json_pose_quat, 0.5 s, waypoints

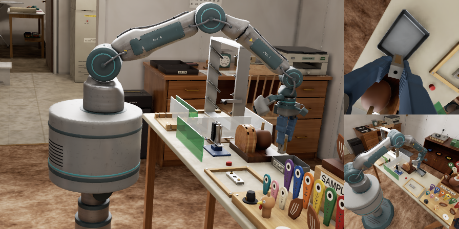R 582 -409 106, -1 1 -100, -100 2 1, 22. Base. Camera -861 -1468 658, 62 74 -26, 78 -63 7
{"arm": {"position": [0.582, -0.409, 0.106], "rotation": [0.000, 0.699, -0.716, -0.007], "gripper": 0.022}, "base": [0.000, 0.000, 0.000]}

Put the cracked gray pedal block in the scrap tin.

{"arm": {"position": [0.585, -0.414, 0.101], "rotation": [0.001, 0.700, -0.714, -0.003], "gripper": 0.015}}
